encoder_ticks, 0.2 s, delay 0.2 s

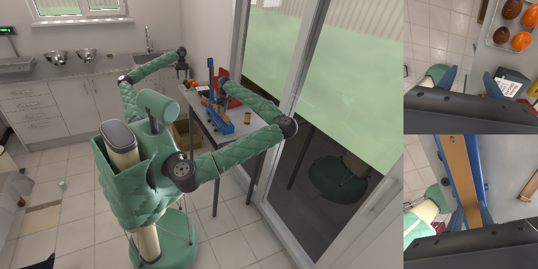R joints 110 22 -87 110 111 -94 15, 609 85 110, 0 0 -100, 96 -28 0, 35. L joints 129 77 -105 97 -79 112 -86, 651 638 164, 0 0 -100, 96 -28 0, 60. Torso joints 488. Base. Camera -304 -828 885, 50 62 -61, 79 -62 2
3305,2304,1057,3297,3312,984,2217,35,3513,2925,856,3150,1150,3319,1073,60,488,0,0,2048

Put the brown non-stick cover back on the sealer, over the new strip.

3298,2308,1056,3305,3301,993,2220,31,3513,2925,856,3150,1150,3319,1073,60,488,0,0,2048
